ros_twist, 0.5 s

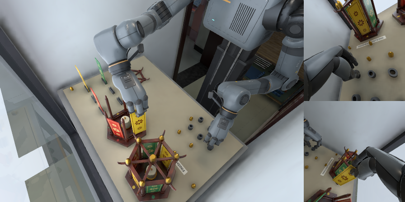R 665 96 304, -2 13 -99, 14 98 12, 0, tips 17 39 123, 24 53 124, 6 52 124, -13 42 57. L 422 273 86, 0 -1 -100, -90 -43 1, 13, tips 16 -32 123, 25 -62 124, 6 -62 125, -13 -40 66. Base. Camera 827 354 748, -39 -47 -79, -80 60 4

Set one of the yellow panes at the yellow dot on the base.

right_twist: {linear: {x: -0.001, y: -0.058, z: -0.136}, angular: {x: 0.01, y: -0.01, z: 0.30}}
right_gripper: {position: 0.000}
right_thumb: {thumb_x: 0.000, thumb_y: 0.000, thumb_z: 0.000}
right_index: {index_x: 0.000, index_y: 0.000, index_z: 0.000}
right_middle: {middle_x: 0.000, middle_y: 0.000, middle_z: 0.000}
right_ring: {ring_x: 0.000, ring_y: 0.004, ring_z: -0.003}
left_twist: {linear: {x: 0.000, y: 0.000, z: 0.000}, angular: {x: 0.00, y: 0.00, z: 0.00}}
left_gripper: {position: 0.013}
left_thumb: {thumb_x: 0.000, thumb_y: 0.000, thumb_z: 0.000}
left_index: {index_x: 0.000, index_y: 0.000, index_z: 0.000}
left_middle: {middle_x: 0.000, middle_y: 0.000, middle_z: 0.000}
left_ring: {ring_x: 0.000, ring_y: 0.000, ring_z: 0.000}
cmd_vel: {linear: {x: 0.000, y: 0.000}, angular: {z: 0.000}}
